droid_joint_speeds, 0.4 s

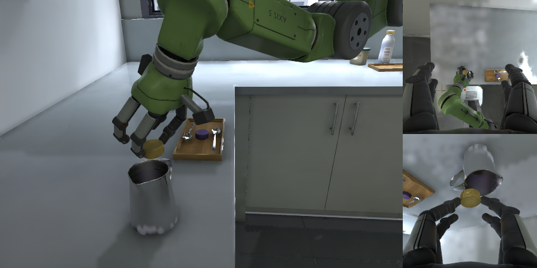R joints -42 35 27 46 108 123 114, 605 116 1009, 42 -28 -86, 52 85 -2, 33, tips 18 -22 146, 18 27 149, -18 32 147, -18 -32 147. L joints -9 67 68 2 110 159 -151, 646 111 1385, 33 -5 -94, -1 -100 5, 126, tips 18 74 147, 18 -74 147, -18 -74 147, -18 74 147. Torso joints 763. Camera 457 552 1221, 11 -90 -42, -99 -10 -3

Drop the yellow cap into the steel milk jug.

[-0.05, 0.25, -0.24, -0.17, 0.12, -0.20, 0.21, 0.86, 0.000, 0.000, 0.000, 0.000, 0.000, 0.000, 0.000, 0.000, 0.000, 0.000, 0.000, 0.000, 0.00, 0.00, 0.00, 0.00, 0.00, 0.00, 0.00, 0.00, 0.000, 0.000, 0.000, 0.000, 0.000, 0.000, 0.000, 0.000, 0.000, 0.000, 0.000, 0.000, 0.000]
